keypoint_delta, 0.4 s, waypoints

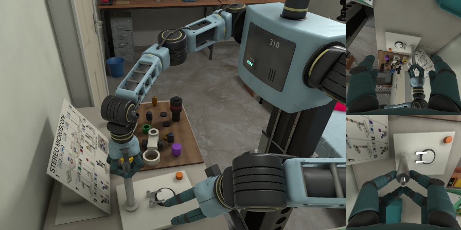R -129 588 525, 0 100 0, 96 0 28, 19, tips 18 -18 130, 19 17 131, -19 5 126, -19 -5 126. L 64 464 337, -25 84 49, -89 0 -46, 112, tips 19 66 131, 19 -66 131, -19 -66 131, -19 66 131. Base. Camera 811, 1 59 81, 100 -1 0

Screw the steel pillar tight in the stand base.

R490500499513500516485500483t500532482i500455466m500470476r500530476 L500500500 B500500500
